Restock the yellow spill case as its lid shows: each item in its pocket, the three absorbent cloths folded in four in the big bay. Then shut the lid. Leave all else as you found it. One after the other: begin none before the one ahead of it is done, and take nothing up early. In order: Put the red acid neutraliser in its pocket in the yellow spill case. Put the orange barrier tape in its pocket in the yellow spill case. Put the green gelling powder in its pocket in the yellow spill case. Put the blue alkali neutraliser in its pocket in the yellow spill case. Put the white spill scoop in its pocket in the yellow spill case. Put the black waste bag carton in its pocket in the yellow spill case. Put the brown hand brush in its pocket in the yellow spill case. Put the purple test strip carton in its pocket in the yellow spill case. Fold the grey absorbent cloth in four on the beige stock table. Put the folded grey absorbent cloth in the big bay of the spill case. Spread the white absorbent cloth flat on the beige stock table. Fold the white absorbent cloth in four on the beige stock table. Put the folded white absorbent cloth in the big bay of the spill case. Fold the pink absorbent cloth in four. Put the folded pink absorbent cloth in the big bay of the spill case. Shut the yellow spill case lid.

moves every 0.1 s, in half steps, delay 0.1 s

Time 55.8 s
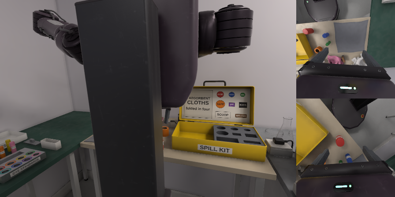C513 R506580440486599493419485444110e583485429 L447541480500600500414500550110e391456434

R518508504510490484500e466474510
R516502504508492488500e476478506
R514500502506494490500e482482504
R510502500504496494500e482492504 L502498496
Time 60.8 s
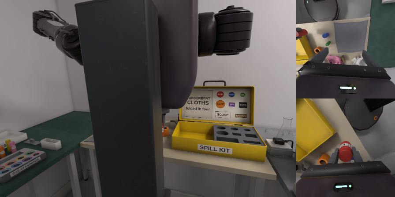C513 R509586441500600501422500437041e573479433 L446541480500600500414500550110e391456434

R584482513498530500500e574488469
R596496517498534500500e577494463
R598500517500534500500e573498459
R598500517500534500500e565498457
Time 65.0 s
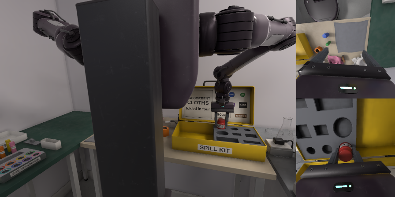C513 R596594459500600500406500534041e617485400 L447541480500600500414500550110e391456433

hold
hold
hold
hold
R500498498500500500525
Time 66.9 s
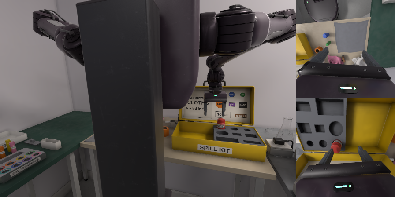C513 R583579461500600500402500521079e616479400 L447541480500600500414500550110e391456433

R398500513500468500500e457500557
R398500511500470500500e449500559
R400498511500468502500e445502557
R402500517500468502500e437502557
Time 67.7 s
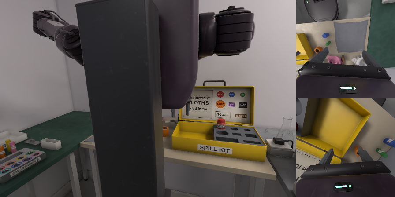C513 R539582471500600499404500472079e591479425 L447541480500600500414500550110e391456433

R417518541500470502500
R429526537502474500500
R446538529502482500500
R470542518502490500500
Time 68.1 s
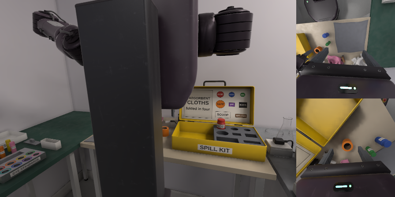C513 R521587480500600499412500453079e571483433 L446541480500600500414500550110e391456433

R490540510
R500524504
hold
hold
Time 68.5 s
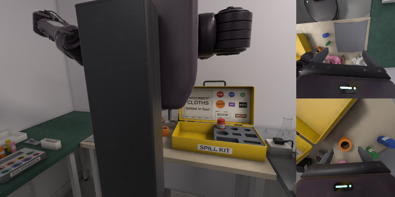C513 R518594482500600500413500450079e564489435 L447541480500600500414500550110e391456433

hold
hold
hold
R504498496
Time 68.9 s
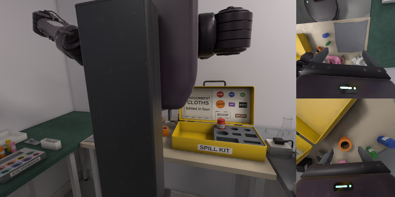C513 R518594482500600500413500450079e564489435 L446541480500600500414500550110e391456433

hold
hold
hold
R502510498
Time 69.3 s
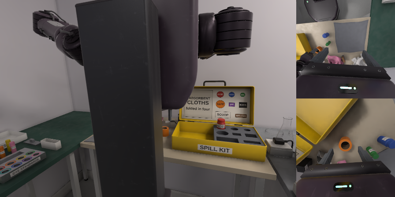C513 R518594482500600500413500450079e564489435 L447541480500600500414500550110e391456433

R504522500
R504532500
R502538500
R502542498
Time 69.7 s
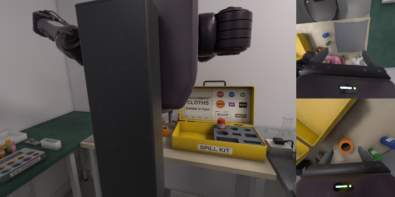C513 R518600483500600500413500450079e563492435 L447541480500600500414500550110e391456433

R502540496e476524502
R500530496e478520502
R500518496500502500500
R502510496
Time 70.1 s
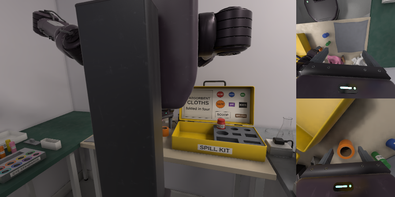C513 R518608483500600500413500450079e560497435 L447541480500600500414500550110e391456433

hold
hold
hold
R502498498500500500492
hold
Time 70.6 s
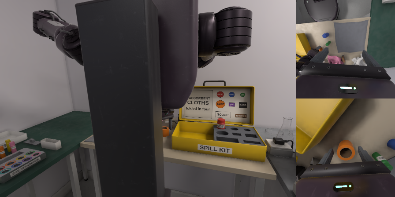C513 R518609483500600500413500451079e559498435 L447541480500600500414500550110e391456433

hold
hold
R500498496500500500492
R500498496500500500492
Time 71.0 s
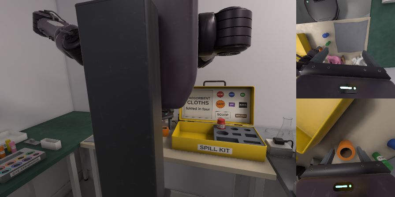C513 R519609483500600500413500451068e559498435 L447541480500600500414500550110e391456433

R502498498500500502492
R502498498500500502492
R502498496500500500492
R502498496500500500492
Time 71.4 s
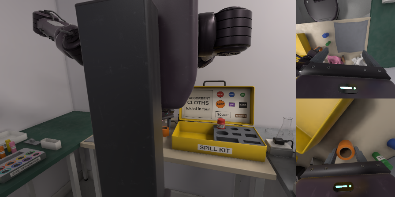C513 R518609483499600499413499451054e560498435 L447541480500600500414500550110e391456433

hold
hold
R502498498502500500492
hold
hold
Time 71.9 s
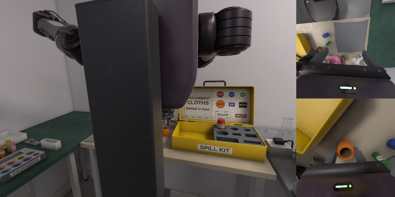C513 R518609483499600500413499451053e560498435 L447541480500600500414500550110e391456433

R502474496
R500446496
R500422496500498498500
R504410492e514442502
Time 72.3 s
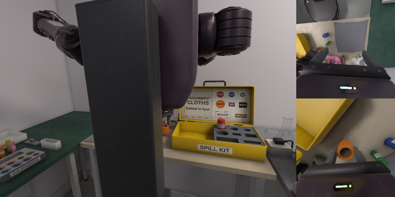C513 R518603483499600500413500451053e562495435 L447541480500600500414500550110e391456433

R522414484498504500500e536444496
R542432471498508500500e556454487
R565464461500512500500
R581488455500514500500
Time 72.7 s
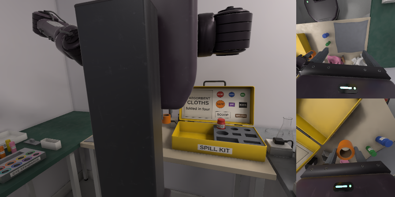C513 R523586480500600500412500453053e571482433 L446541480500600500414500550110e391457433

R587498451498514500500
R587498451498516500500e573492463
R585498451500516500500e571488457
R583498451500514500500
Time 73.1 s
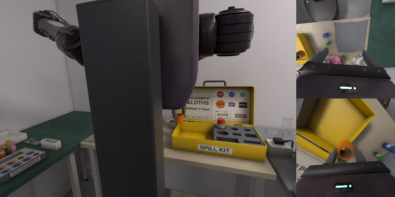C513 R542584470500600500407500463053e590480426 L447541480500600500414500550110e391457433

R585498451500516500500
R585500451500516500500
R585500451500514500500e559496439
R585498451500514500500e549492439
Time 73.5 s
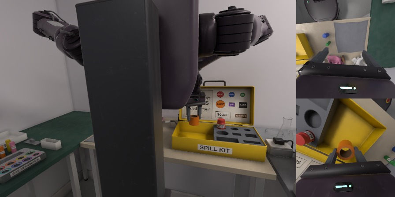C513 R560584459500600500403500475053e606479413 L447541480500600500414500550110e391457433

R585498453500516500500
R583500453498516500500
R575504457500514500500e539518433
R565512463500510498500e531524444
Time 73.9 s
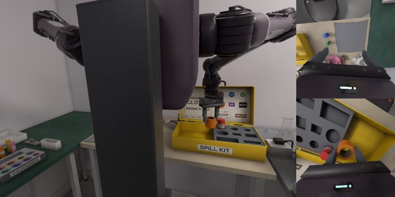C513 R580584449500600500401500486053e618478397 L447541480500600500414500550110e391457433

R548524473500506498500e516518470
R526530488
R510520496
hold
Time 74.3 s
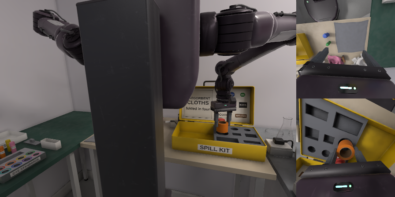C513 R590589444500600500400500492053e623482388 L447541480500600500414500550110e391456434

hold
hold
hold
hold
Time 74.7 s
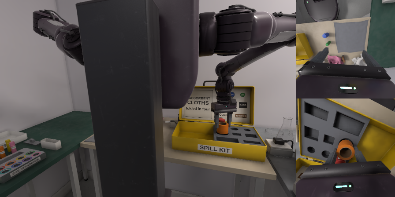C513 R591590444500600500400500491053e623483389 L447541480500600500414500550110e391456433

hold
R498498498
hold
R498498498
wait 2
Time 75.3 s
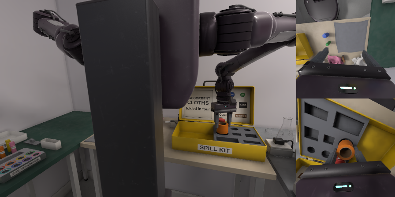C513 R590590444500600500400500491053e623483389 L447541480500600500414500550110e391456433

R500500498
R500504498
R500506496
R500508496
R500508498e500514502
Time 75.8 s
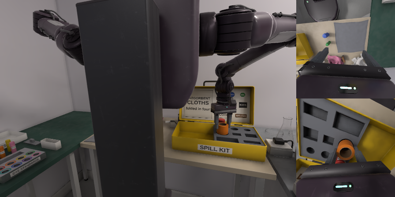C513 R590591444500600500400500491053e623483389 L447541480500600500414500550110e391456433

R498510498e500520502
R500510498e496516508
R500508498
R500508498
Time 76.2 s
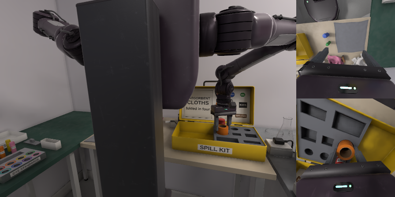C513 R590594444500600500400500492053e623486389 L447541480500600500414500550110e391456433

R500510498500500500500
R500510498
R498508498
R498508498
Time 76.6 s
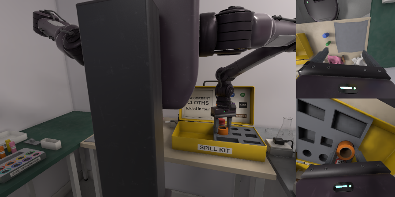C513 R590596444500600500400500491053e622487389 L447541480500600500414500550110e391456433

R500506498
R500498498
hold
hold
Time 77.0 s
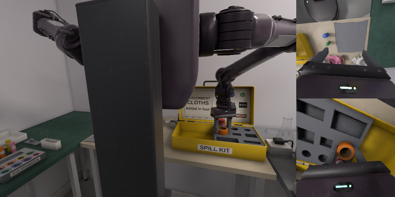C513 R590596444500600500400500491053e622488390 L447541480500600500414500550110e391456433

hold
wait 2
R500498498500500500517
hold
hold
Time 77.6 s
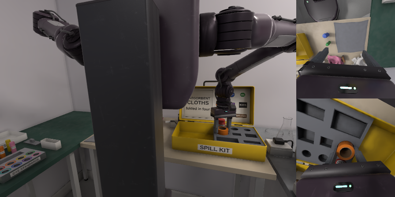C513 R590596444500600500400500492053e622487390 L447541480500600500414500550110e391456433

hold
hold
hold
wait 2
R500476498500500500492
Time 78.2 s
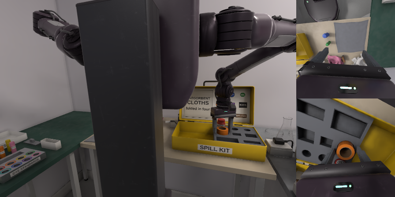C513 R590596444500600500400500491070e622487390 L447541480500600500414500550110e391456433

R496450498
R480436498500498500500
R458438499500494500500
R434462499500490500492
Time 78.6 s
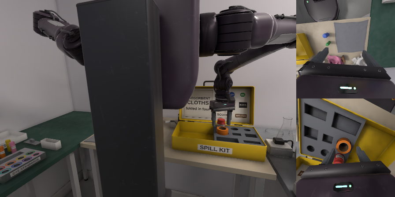C513 R587586444500600500400500490062e623484388 L447541480500600500414500550110e391456433

R414490501500486500500e475492554
R406502503498484500500
R406502503498486500500
R406502501500486500500
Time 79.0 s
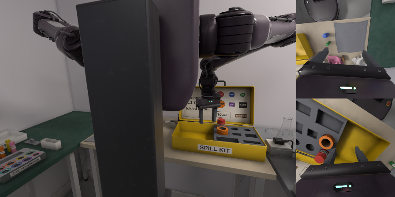C513 R568583445500600500402500480060e618482397 L447541480500600500414500550110e391457433

R408504499502486500500
R408504499500486502500e447504565
R408502501500486502500
R408504501500486500500
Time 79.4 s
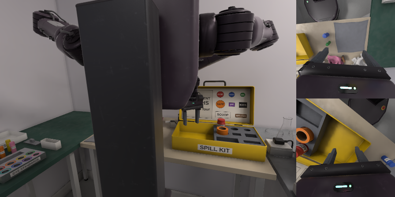C513 R547584445500600500405500469060e608484412 L447541480500600500414500550110e391457433

R408504501500486500500
R408502501502486502500
R410502499502484502500e429504545
R416502499500486500500
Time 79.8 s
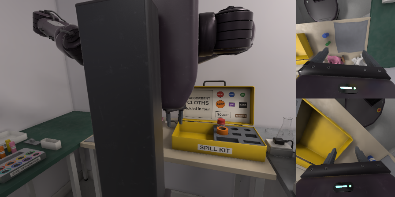C513 R527585446500600500409500459060e593487424 L447541480500600500414500550110e391456433

R426502501500488500500
R442502501500492502500
R460502501500494502500
R480500498
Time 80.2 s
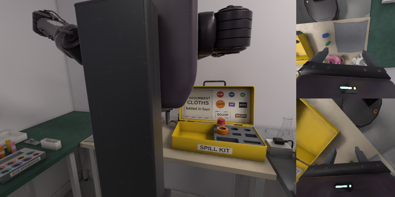C513 R511586446500600500412500452060e579488431 L446541480500600500414500550110e391456434

R494498496502498500500
hold
hold
hold
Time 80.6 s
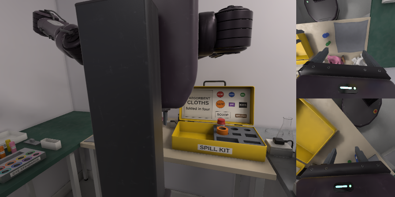C513 R509586446500600500413500450060e576489432 L447541480500600500414500550110e391456434

hold
hold
R504500498
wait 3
B502503500
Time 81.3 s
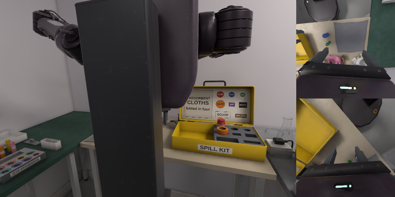C513 R510586446500600500413500450060e576489432 L447541480500600500414500550110e391456434

B509511500
B519523500
B527534500
B533540499
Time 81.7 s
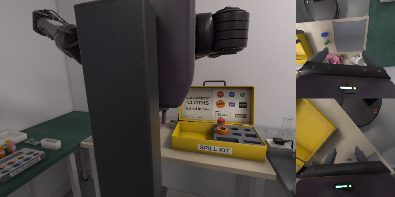C513 R507585450500600501413500450060e572489437 L444540484500600501414499550110e388456439

B535542499
B533541500
B528535500
R506494488 B521526500
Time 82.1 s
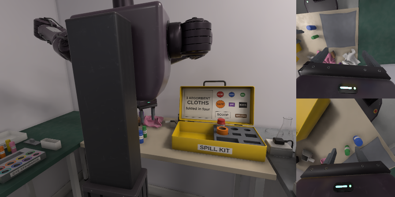C513 R492586472500600500413500451060e559489457 L429542506500600499414500550110e374456458

B511514500
hold
hold
hold
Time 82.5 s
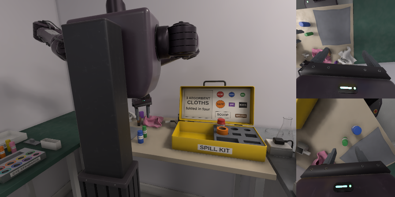C513 R486586479500600500413500451060e554488464 L423541513500600500414500551110e368456466

hold
hold
hold
hold
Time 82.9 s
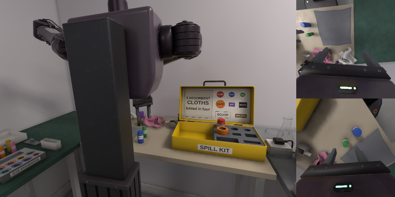C513 R487586478500600500413500451060e553489464 L424541512500600500414500551110e369456466

hold
hold
hold
R502510498500500500492
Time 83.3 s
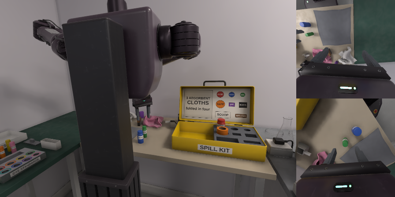C513 R487586478500600500413500451060e553489464 L424541512500600500414500551110e368456466

R502524500
R502536500
R504542498
R504542496
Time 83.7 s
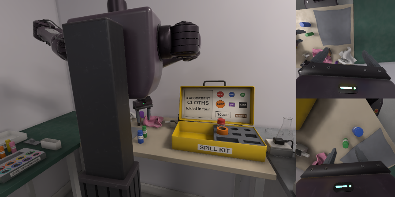C513 R487591478500600500413500451060e553491464 L424541512500600500414500551110e368456466

R502542498
R502544498
R502542498
R500532498
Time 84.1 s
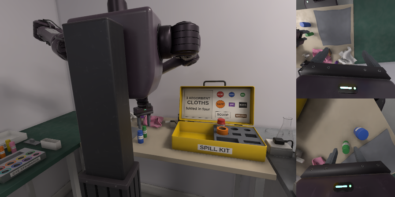C513 R488601478500600500413500450052e551497464 L424541512500600500414500551110e368456466

R500520498e494510500
R502510498e494498502
R502502496e500500500
hold
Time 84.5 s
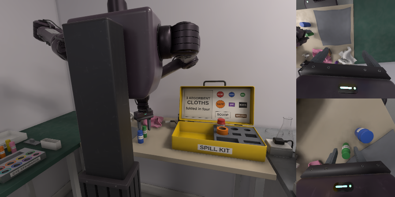C513 R488606478500600500413500451052e550500464 L424541512500600500414500551110e368456466

hold
R502498498500500500492
hold
hold
hold
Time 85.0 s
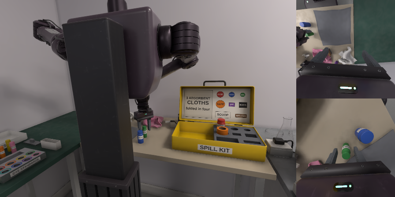C513 R488606478500600500413500451052e550500464 L424541512500600500414500551110e368456466

R500500498500500500492
hold
R500498496500500500492
hold
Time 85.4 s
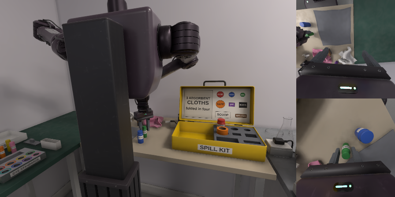C513 R487606478500600500413500451031e550500464 L424541512500600500414500551110e368456466

R502498498502500500492
hold
R502500498500500500492
hold
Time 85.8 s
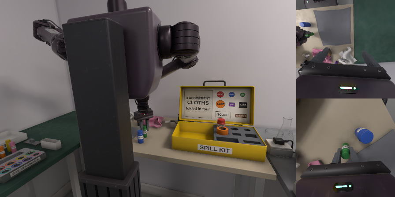C513 R488606478500600501413501451026e550500464 L424541512500600500414500551110e368456466

hold
hold
R502474496
R502446496500500502500
R502422498e514454502
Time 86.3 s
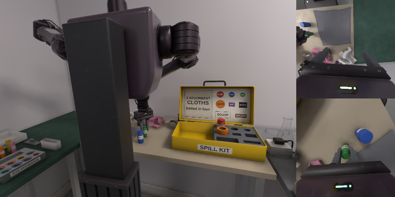C513 R488604478500600500413500451025e551499464 L424541512500600500414500551110e368456466

R506408496e518444500
R518406492500502500500e528448494
R536418487498506500500e538440485 Le504498504
R562448479498512500500e554444475
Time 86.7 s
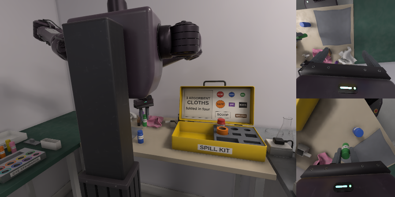C513 R489585478499600501413500451025e556488463 L424541512500600500414500551110e368456466

R584478471500516500500e569466463
R593494467500518500500
R595500465500518500500
R593500467500518500500
